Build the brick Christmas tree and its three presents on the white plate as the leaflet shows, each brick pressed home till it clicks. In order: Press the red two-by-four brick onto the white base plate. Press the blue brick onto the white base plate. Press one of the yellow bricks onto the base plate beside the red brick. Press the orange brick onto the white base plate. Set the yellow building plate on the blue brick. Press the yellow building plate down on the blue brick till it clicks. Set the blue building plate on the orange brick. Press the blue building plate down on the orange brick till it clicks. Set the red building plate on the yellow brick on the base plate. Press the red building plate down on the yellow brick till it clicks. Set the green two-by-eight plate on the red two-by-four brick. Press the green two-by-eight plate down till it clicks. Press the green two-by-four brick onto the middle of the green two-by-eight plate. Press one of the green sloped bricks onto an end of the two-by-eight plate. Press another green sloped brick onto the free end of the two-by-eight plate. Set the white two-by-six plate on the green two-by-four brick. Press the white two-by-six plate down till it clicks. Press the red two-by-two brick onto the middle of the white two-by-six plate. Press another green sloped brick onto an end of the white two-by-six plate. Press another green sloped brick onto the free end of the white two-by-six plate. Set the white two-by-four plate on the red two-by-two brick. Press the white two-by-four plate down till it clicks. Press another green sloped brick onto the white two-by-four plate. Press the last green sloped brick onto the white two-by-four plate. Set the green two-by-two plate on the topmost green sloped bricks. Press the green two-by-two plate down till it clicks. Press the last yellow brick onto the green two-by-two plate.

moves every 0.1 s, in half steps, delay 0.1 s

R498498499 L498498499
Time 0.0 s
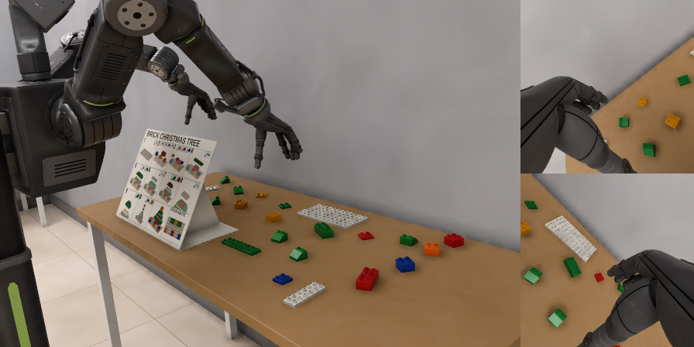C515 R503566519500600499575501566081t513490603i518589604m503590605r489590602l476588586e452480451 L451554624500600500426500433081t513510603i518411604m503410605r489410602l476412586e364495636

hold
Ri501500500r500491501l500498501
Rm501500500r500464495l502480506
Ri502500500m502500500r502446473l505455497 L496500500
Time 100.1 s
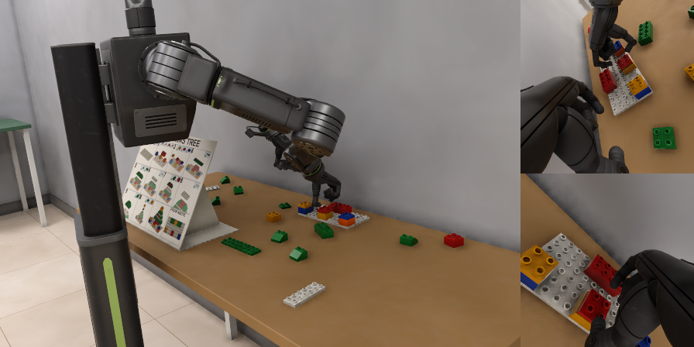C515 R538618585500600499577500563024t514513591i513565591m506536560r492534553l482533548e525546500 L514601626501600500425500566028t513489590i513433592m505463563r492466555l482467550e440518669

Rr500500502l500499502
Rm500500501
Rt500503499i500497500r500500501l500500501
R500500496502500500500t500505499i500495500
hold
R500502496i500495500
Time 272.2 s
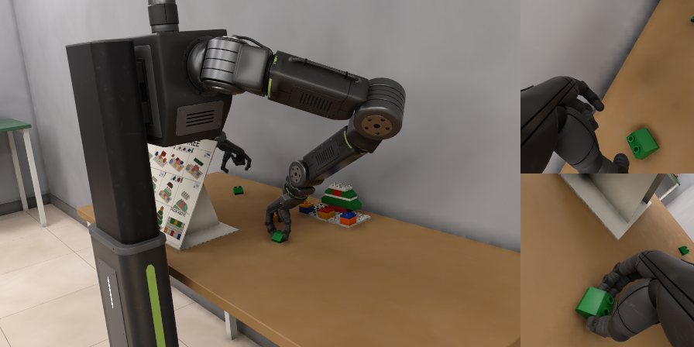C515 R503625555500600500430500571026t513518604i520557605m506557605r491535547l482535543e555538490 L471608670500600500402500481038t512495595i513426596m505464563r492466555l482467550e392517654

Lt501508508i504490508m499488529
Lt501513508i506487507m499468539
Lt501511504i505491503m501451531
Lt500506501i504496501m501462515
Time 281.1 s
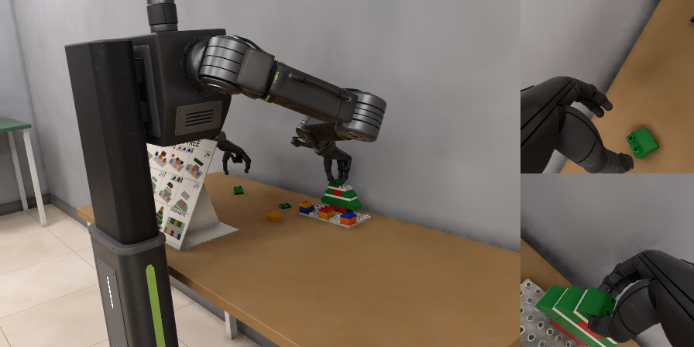C515 R549605599504600498576499565025t512518604i519556605m505556605r491536547l482535543e551545514 L471608670500600500402500481056t513495604i520426605m505426605r492466556l482467551e392518654

Rm500483492
hold
hold
R499512496t502518496i500492498m499491497 L503522499t500494500i500505500m500505500
R499506496t500501500i500501500m499500500 L503544499
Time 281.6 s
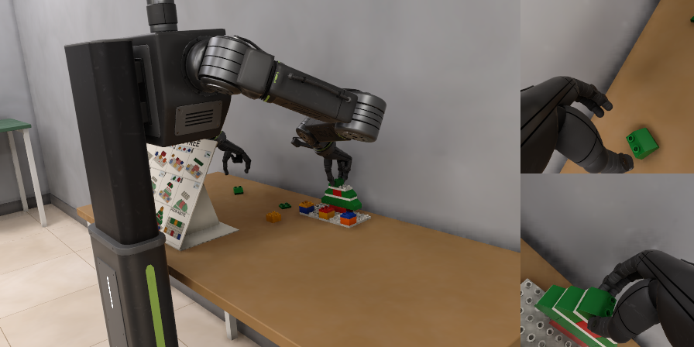C515 R550605599503600498576499564026t512518604i519556605m506556605r491536547l482535543e551545514 L471609670500600500402500481054t513494604i520427605m505427605r492466556l482467551e393518654

R499502496t500499500m499501500e503494503 L503560499500502500500t500494500i500505500
R499494496t500499500i499502500m500501500 L503562499t500495500i500505500m500505500
R499482497t500499500i500502500m500502500 L499556497t500496500i500505500m500505500
R497474495t500498499i500503500m500503500 L499548496t500496500i500505500
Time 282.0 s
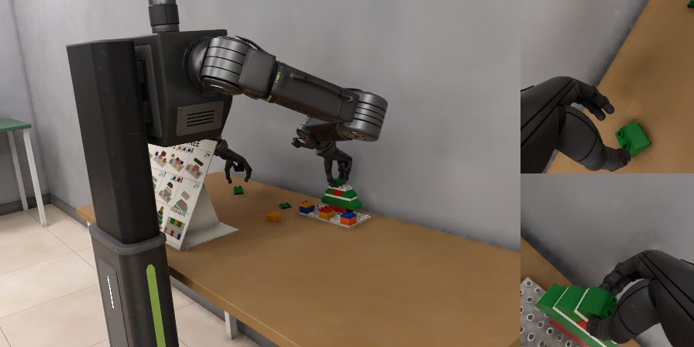C515 R550605599503600497576499564031t512515604i519559605m505558605r491536547l482535543e552544514 L472618670500600499402500482040t513487604i520434605m505434605r492466556l482467551e397522655

R497464497t500494500i500508500m500509500r500498502l500499503 L497540495t500496500i500505500m500504500
R500454494t500490500i501513500m500514500r500498503 L499530496t500496500i500505500m501504500
R507438479500496500500i501512500r500498506l501498505e520460479 L501520498t500496500i500505500m501504500
R513428456500490500500l500500503e530438455 Lt500496500i500505500m500504500
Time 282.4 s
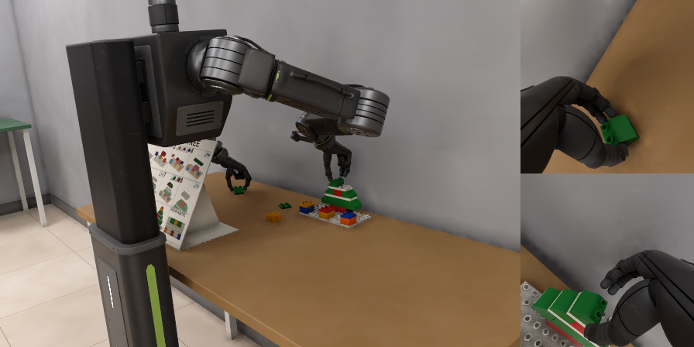C515 R550598599503600498576499565051t512507604i519571605m506571605r491534550l482534546e553541513 L472624670500600500402500482031t513483604i520440605m506439605r492466556l482467551e400526655

R523432419499484502500t501498500e535428415 Lt500501500i500505500m500504500
R532444388499478502500r500500502l500500501 Li500499500m500504500
R541460362501472504500r500500502l500500501 Lt500498500i500501500m500499500
R543472348501466504500 Lt501487498i499505499m500502499r500500498l500500499
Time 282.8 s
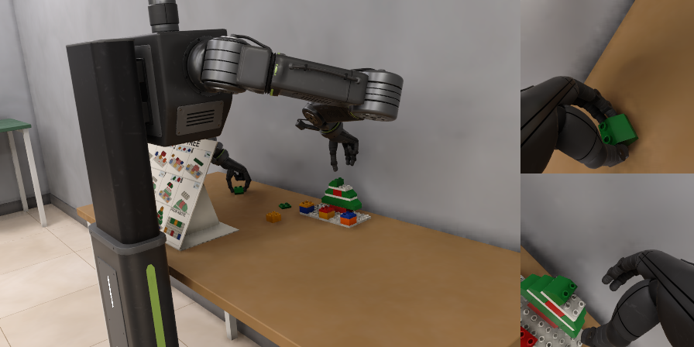C515 R554589585503600498569499572056t513505604i520573605m506573605r491534554l482534548e558531496 L472625670500600500402500482030t513484605i520441606m506441605r492466556l482467551e400526655

R546482338501464504500l500500501 L499498497t502477494i499511497m499507497l501500498
R547490336501464504500 L499498497t502474492i498514496m499511496r500500497
R546496340501468504500 Lm499512496l501500498
R544500352501472504500 Li498515495m500512496r500500498l501500498
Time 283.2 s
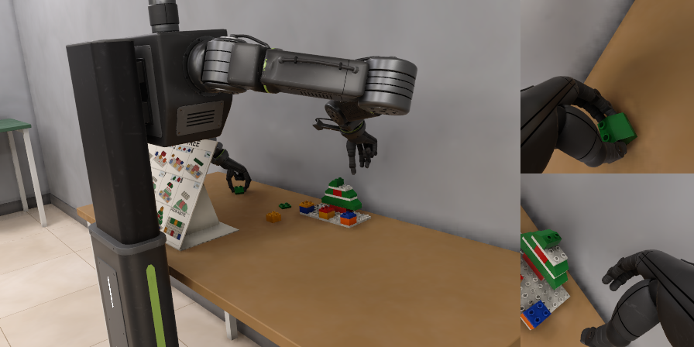C515 R561587560501600499554500584056t513505604i520573605m505573605r491534555l481534549e553524468 L472625670500600500402500482026t512480604i519442606m505441605r492466553l483467548e400526655

R536506375499480502500 Lr500500498
R529510402 Lt503475492i499515496r500500498l500500498
R517510438500494500500
R509506467 Li499514496r500500498l500500498
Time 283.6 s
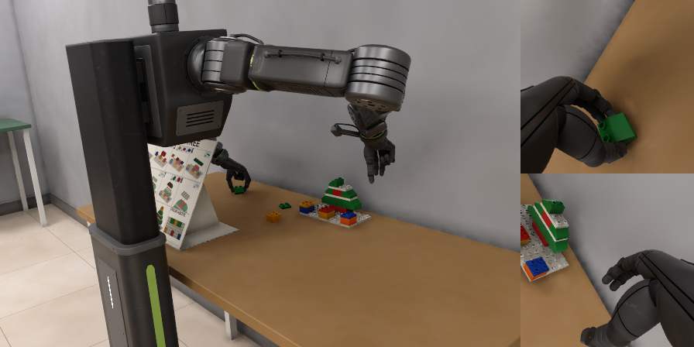C515 R566588543501600499547500588056t513505604i520573605m505573605r491534555l481534549e545519453 L472624670500600500402500482026t512481604i520443606m506442605r492466551l483467546e400526655

hold
Lr500500498l500500498
hold
hold
L499490497r499499499l500499499
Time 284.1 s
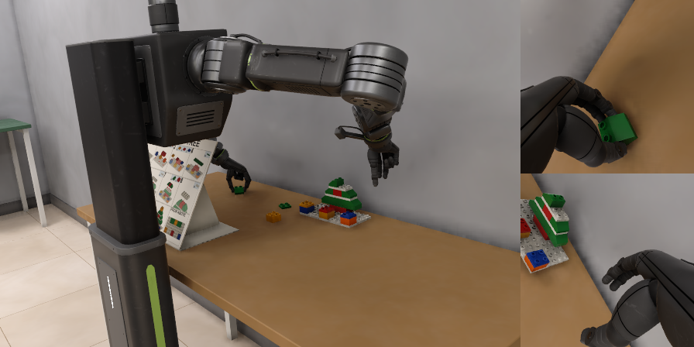C515 R567588542501600499546500589056t513505604i520573605m505573605r491534555l481534549e544519452 L472625670500600500402500482026t512481604i521443606m506442605r492466549l482467544e400526655

L499480497
L499462497
L499446497
L504418495498492499500r500499499l500499500
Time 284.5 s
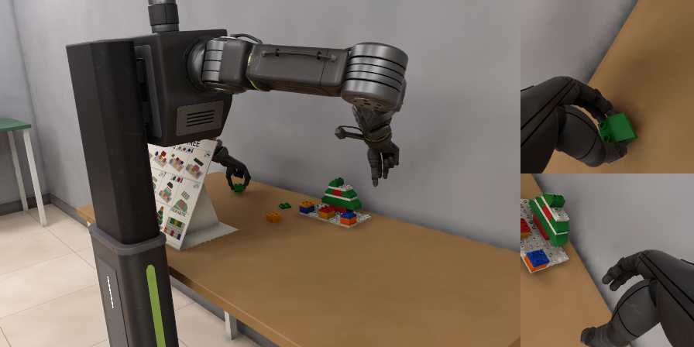C515 R567588542501600499546500589056t513505604i520573605m505573605r491534555l481534549e544519452 L472620670500600500402500482026t512481604i521443606m506442605r491465548l482466543e398523655

L508392490498480499500
L521370475500462500500
L539360460500448500500
L562368441503438499500
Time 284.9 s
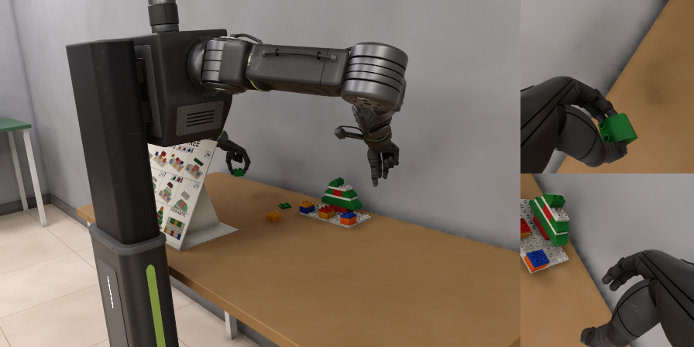C515 R567588542501600499546500589056t513505604i520573605m505573605r491534555l481534549e544519452 L474602667499600499406499467026t512481604i521443606m506442605r491465547l482465543e390519653

L585384423503432499500
L604412406503434499500
L616438396501438496500e642516536
L623460387501448496500e676522528
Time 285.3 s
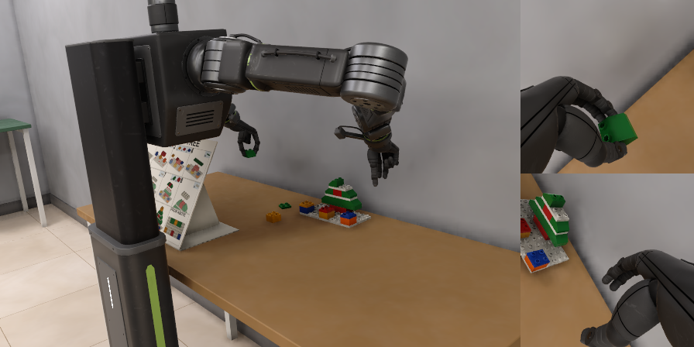C515 R567588542501600499546500589056t513505604i520573605m505573605r491534555l481534549e544519452 L489587654499600499423499437026t512481604i521443605m506442605r491465547l482465543e400520656

L625476382501458498500t504474491r500499499l500499499e700512515
L626486378503472499500e709490499
L625494375502484501500e716462478
L624498377502494501500e711442458
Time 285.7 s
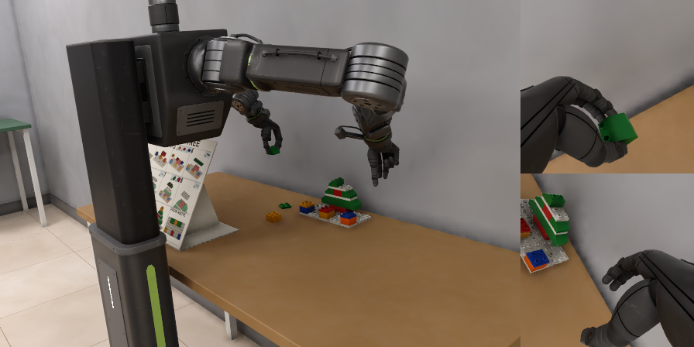C515 R567588542501600499546500589056t513505604i520573605m505573605r491534555l481534549e544519452 L509585636500600499436500423026t513481604i521443606m506442605r491464547l481464542e431520658

Re500502500 L623502379502504501500e702426434
L622502383503512499500e685428415
L622504383501516498500e661452407
L622506383501520498500e637482403
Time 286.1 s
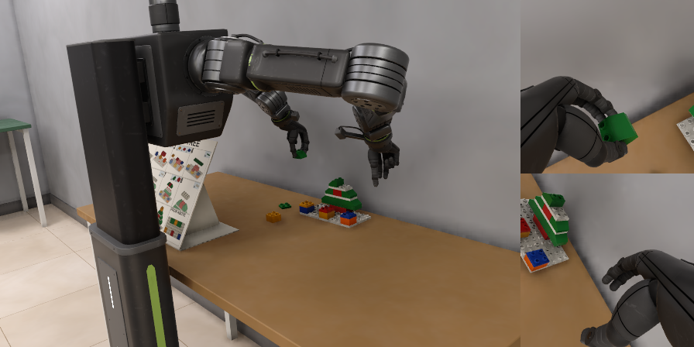C515 R567588542501600499546500589056t513505604i520573605m505573605r491534555l481534549e544519452 L528586618500600500433500426026t513481604i521443606m506442605r491464547l481464542e461509646

L620510382500522500500e618512403
L614520389501522498500e601530401
L604532398499518497500
L577550423499512497500
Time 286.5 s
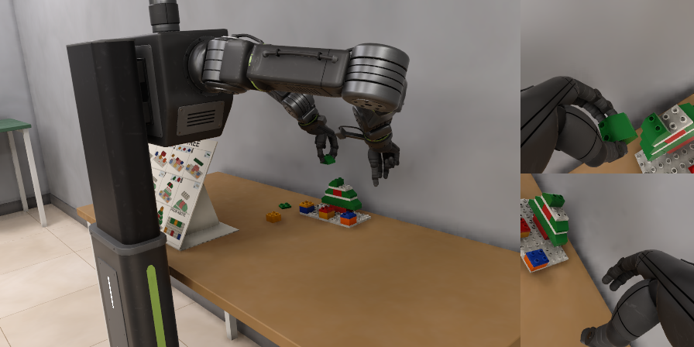C515 R567588542500600499546500589056t513505604i520573605m505573605r491534555l481534549e544519452 L547588601499600501426500433026t513481604i521443606m506442605r491464547l481464542e478512631

L549558449
L524548474499504497500
hold
hold
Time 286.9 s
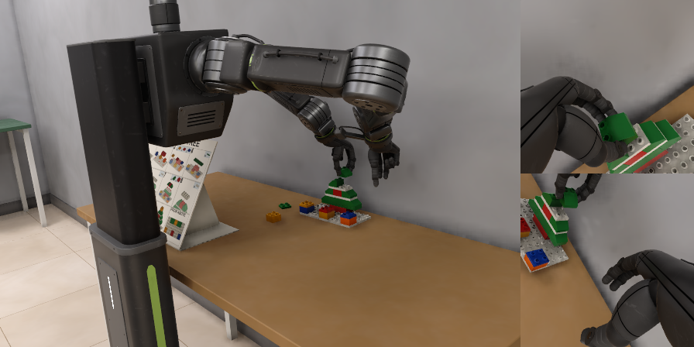C515 R567588542500600499546500589056t513505604i520573605m505573605r491534555l481534549e544519452 L553596594500600501424500435026t513481604i521443606m506442605r491464547l481464542e483519624

hold
hold
R498500499
hold
hold
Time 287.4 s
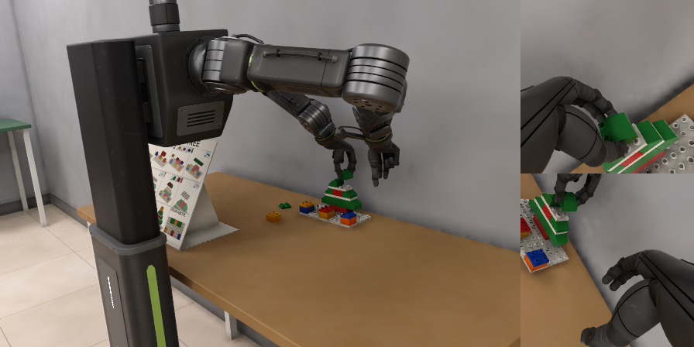C515 R567588542500600500546500589056t513505604i520573605m505573605r491534555l481534549e544519452 L554597594500600500423501436026t513481604i521443606m506442605r491464547l481464542e483519624

L495500503
hold
L495500503
hold
hold
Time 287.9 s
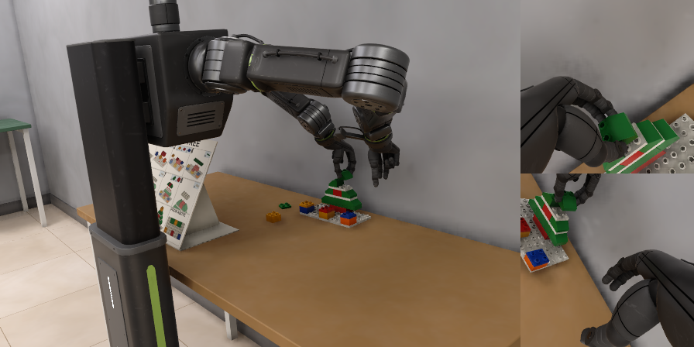C515 R567588542500600500546500589056t513505604i520573605m505573605r491534555l481534549e544519452 L553597594500600500423501436026t513481604i521443606m506442605r491464547l481464542e483519624

L496498501
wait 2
L495504503500496500500
L495510503499494502500
L492518504499494502500
L492522504
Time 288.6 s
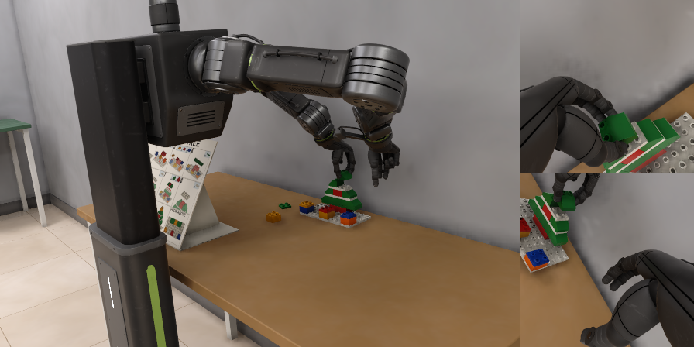C515 R567588542500600500546500589056t513505604i520573605m505573605r491534555l481534549e544519452 L553598595500600500425500434026t513481604i521443606m506442605r491464547l481464542e483520624

L492522504
L495520503
L497516503
L501512504
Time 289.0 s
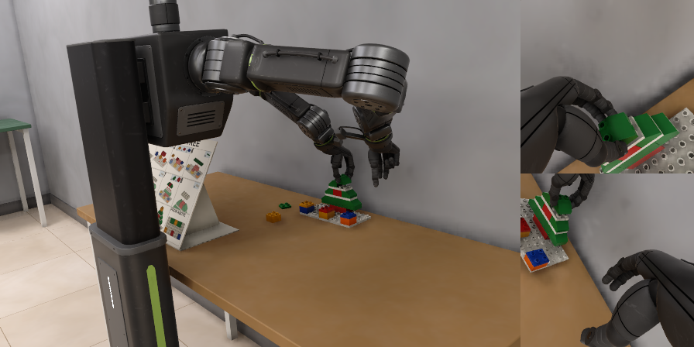C515 R567588542500600500546500589056t513505604i520573605m505573605r491534555l481534549e544519452 L552601595499600500425500433026t513481604i521443606m506442605r491464547l481464542e483523624

L501508504
L501506503
L499506502
hold
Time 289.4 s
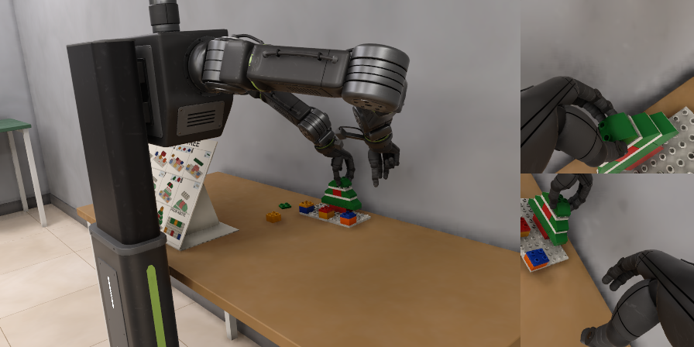C515 R567588542500600500546500589056t513505604i520573605m505573605r491534555l481534549e544519452 L553603596499600500425500433026t513481604i521443606m506442605r491464547l481464542e483524623

L498504499
hold
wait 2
L498506499t504469488i497518494m499513496
L498510499t504467486i497519493m499514495
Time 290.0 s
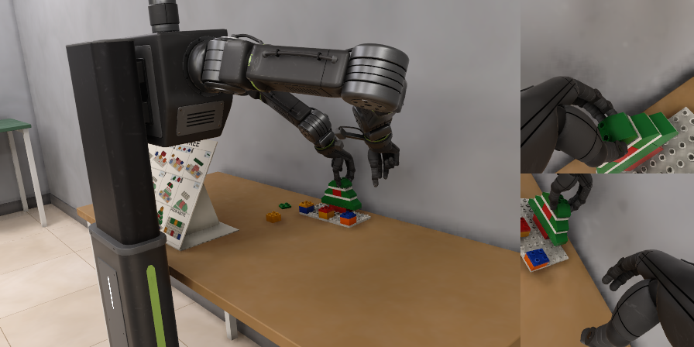C515 R567588542501600500546500589056t513505604i520573605m505573605r491534555l481534549e544519452 L553603596500600500425500433026t513481604i521443605m506442605r491464547l481464542e483524623

L498512499
L498516499
L498518499
L498518499
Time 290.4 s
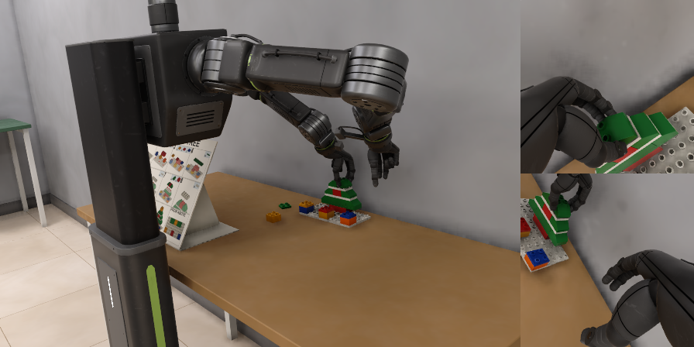C515 R567588542501600500546500589056t513505604i520573605m505573605r491534555l481534549e544519452 L553604595500600500425500433025t513481604i520443605m505442605r491464547l481464542e483525623

hold
hold
hold
L497510501t502482495i499509497m500507498
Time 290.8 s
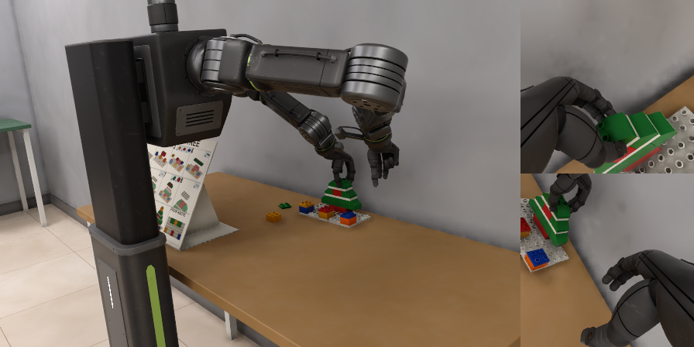C515 R567588542501600500546500589056t513505604i520573605m505573605r491534555l481534549e544519452 L553604595500600500425500433026t513481604i520443605m505443604r491464547l481464542e483525623

L497506501t500499500i500500501m500500501
L496502501t500501500i500499500m500499500
L496496499t500501500i500498500m500498500
L496486499t500501500i500498500m500498500
L496476499t500502500i500497500m500497500
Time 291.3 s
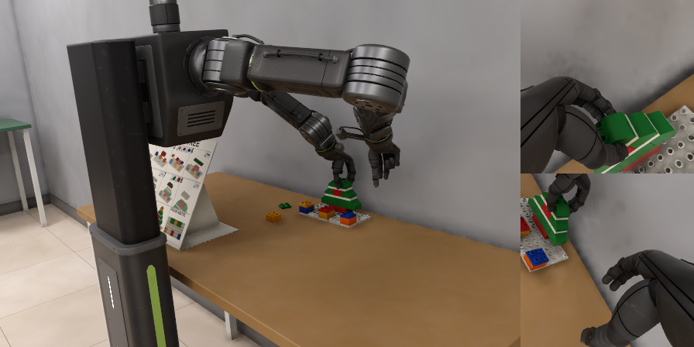C515 R567588542500600499546500589056t513505604i520573605m505573605r491534555l481534549e544519452 L553605595499600500425500433031t513484604i520441605m505440605r491464547l481464542e483525623

L496464501t500508500i500492500m500492500r500501503l500500502
L495452503t500512500i500487500m500487500l501502504
L482440515500508500500t500510500r500502506l501502505
L465432528500520500500t500505500r500500504l500501503e464444557
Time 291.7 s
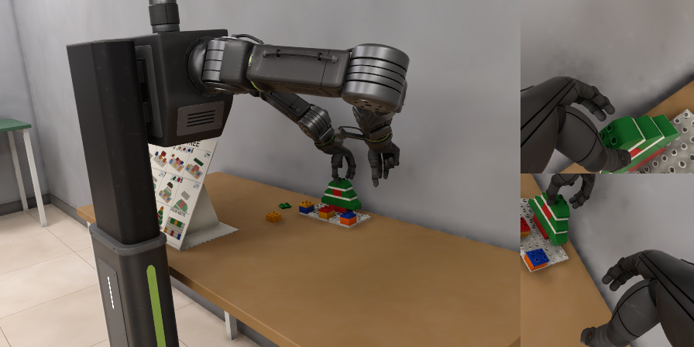C515 R567588542500600500546500589056t513505604i520573605m505573605r491534555l481534549e544519452 L552598596500600500425500434052t513494604i520429606m505429605r492465550l482466546e482521625

L440440547500536500500r500500503e438438582
L416452562500550500500r500500502l500500501e413438599
L394462576500564500500l500500501e382442610
L377466581499572502500l500500501e362442607
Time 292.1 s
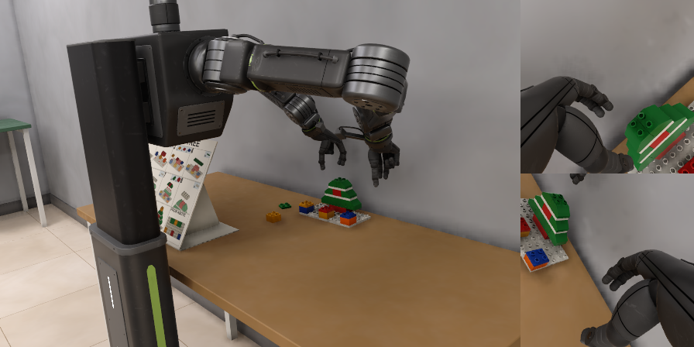C515 R567588542500600500546500589056t513505604i520573605m505573605r491534555l481534549e544519452 L542590604500600501412501453056t513495604i520427606m505427605r492466554l482466548e471512639

L362470582497570501500r500500501l500500501e341446600
L353482577497562501500e329468588
L362526565e344520567
Re501504503 L381576552497516501500r500501501l501500501e378564543
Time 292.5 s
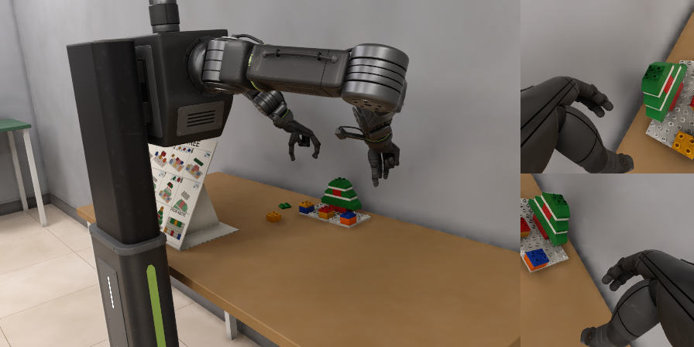C515 R567588542500600500546500589056t513505604i520573605m505573605r491534555l481534549e544519452 L521587617500600500401501484056t513495604i520427606m505427605r492466555l481466549e446507654

L414622536499492502500e430600519
L444646521499474502500e475616498
L469644511500470500500l500501501e501614485
L482626502500474500500
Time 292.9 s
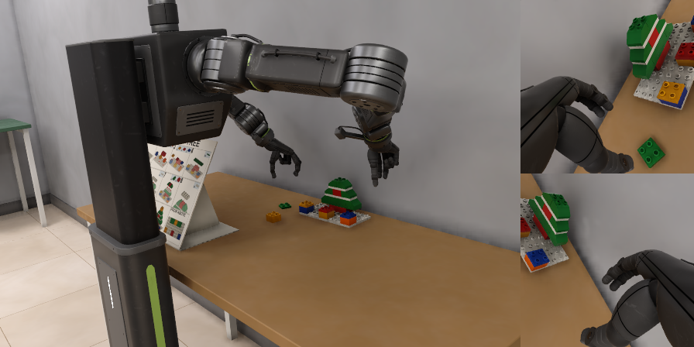C515 R567588542501600499546500589056t513505604i520573605m505573605r491534555l481534549e544519452 L511607621499600499403499477056t513495604i520427606m505427605r492467556l482466550e438522656

L490584499
L494546498
L496518499501496498500
hold
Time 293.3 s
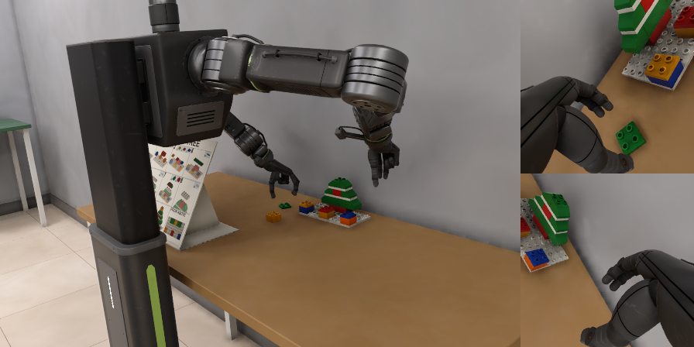C515 R567588542501600499546500589056t513505604i520573605m505573605r491534555l481534549e544519452 L510618621500600500404500470056t513495604i520427606m505427605r492467556l482467550e438531654

hold
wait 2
Lt500502500i499497500m500504499
Lt500506500i497492500m499518492
Lt500511500i495487499m499534474
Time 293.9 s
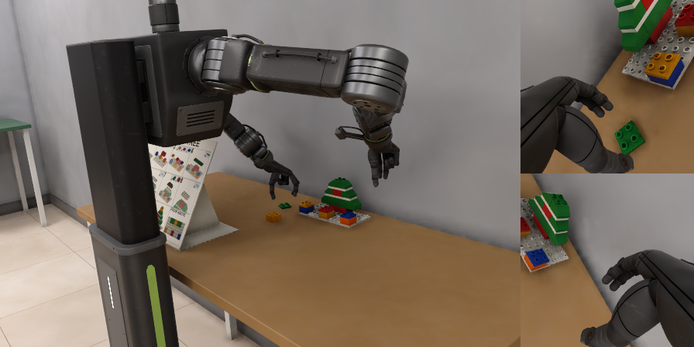C515 R567588542501600499546500589056t513505604i520573605m505573605r491534555l481534549e544519452 L510618621500600500405500470056t513496604i520425606m505429604r492467556l482467550e438531654

Lt500513499i494487498m500531467
Lt500510499i495492498m501518467
Lm501505481
hold
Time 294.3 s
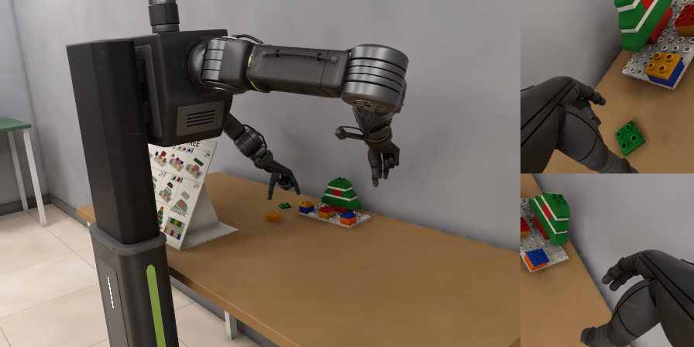C515 R567588542501600499546500589056t513505604i520573605m505573605r491534555l481534549e544519452 L510618621500600500405500470060t512510603i513411604m505463567r492467556l482467550e438531654

hold
L498508499t500498501i500507502m500500499
L498514499t500492501i500513495
L498520499t500489498i500516490
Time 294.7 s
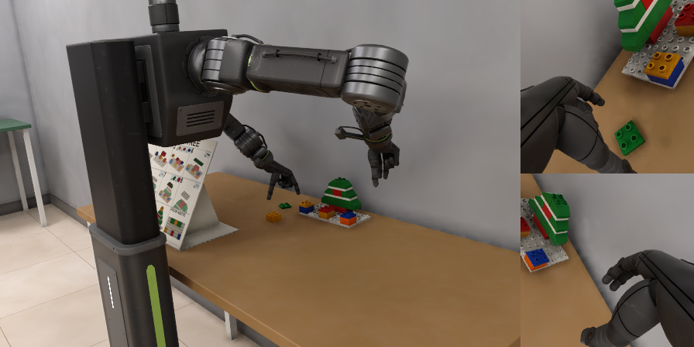C515 R567588542501600499546500589056t513505604i520573605m505573605r491534555l481534549e544519452 L510619621500600500405500470055t512509604i513418605m505463563r492467556l482467550e438532654

L500520500t500488494i500512487
L500516500i500505492
L498512499i500503496
Lt501502492i500502498
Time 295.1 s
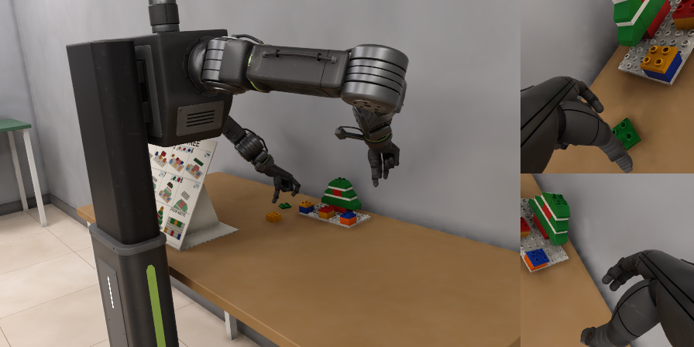C515 R567588542501600499546500589056t513505604i520573605m505573605r491534555l481534549e544519452 L510622621500600500405500470034t513493604i513431592m505463563r492467556l482467550e439534653

Lt499499488i500502499
Lt500498493
Lt500496494
Lt500496496
Lt500498499i500501500
L498502499t500498499i500500501
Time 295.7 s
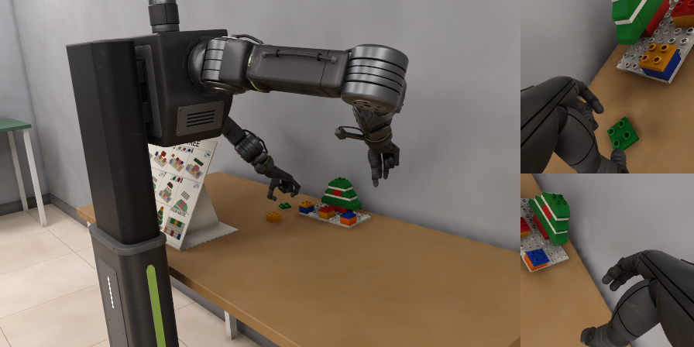C515 R567588542501600499546500589056t513505604i520573605m505573605r491534555l481534549e544519452 L510622621500600500405500470029t513490591i513433591m505463563r492467556l482467550e439534653

L500516500502502501500i500499500
L499532502i500499500
L497538501
L497534501e510518491
